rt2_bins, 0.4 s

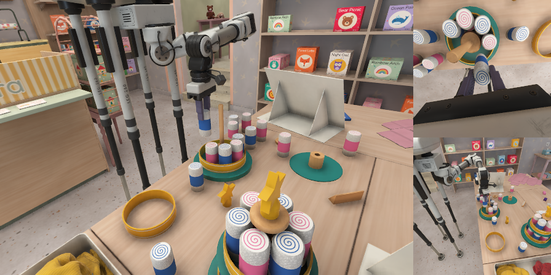R 554 -113 973, 1 -1 -100, 15 -99 1, 33. Base. Camera 1026 -643 1274, -58 66 -49, 77 63 -6

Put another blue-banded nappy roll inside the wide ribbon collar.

0 130 123 126 128 128 128 187 128 128 128
